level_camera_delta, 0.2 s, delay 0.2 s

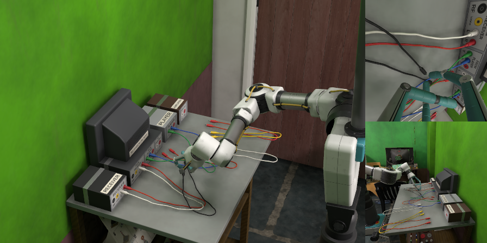R -5 1400 1739, -24 79 56, -32 -61 72, 40, tips 0 53 154, 12 7 199, -11 7 199. Base. Camera 1454, -1 56 83, 100 1 0

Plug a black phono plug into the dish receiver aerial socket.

R495499503501535500499i500500500m500499500 B500500500
